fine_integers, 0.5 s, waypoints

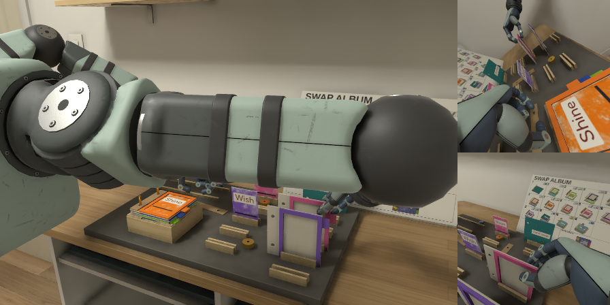R 474 -364 113, 1 65 -76, 100 0 1, 13, tips 13 27 105, 17 52 105, 3 52 106, -11 53 102. L 493 -54 74, -17 1 -99, -26 96 5, 15, tips 14 -20 91, 14 -59 91, 5 -37 63, -8 -34 56. Base. Camera -209 -526 470, 83 45 -33, 47 -88 -3
47443,-36409,11332,-18112,-18110,-6767,1260,1258,2667,10461,1746,5183,10495,296,5191,10551,-1086,5293,10167,49316,-5351,7351,3929,-29495,-426,1481,1405,-2028,9080,1421,-5873,9130,522,-3665,6268,-846,-3386,5567,0,0,0

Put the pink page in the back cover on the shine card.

47443,-36408,11352,-18111,-18115,-6770,1250,1302,2725,10463,1743,5189,10494,294,5184,10551,-1083,5229,10166,51866,-6207,5959,12166,-28014,-207,1474,1407,-2070,9045,1432,-5874,9158,499,-3730,6222,-849,-3386,5577,-1,1,2
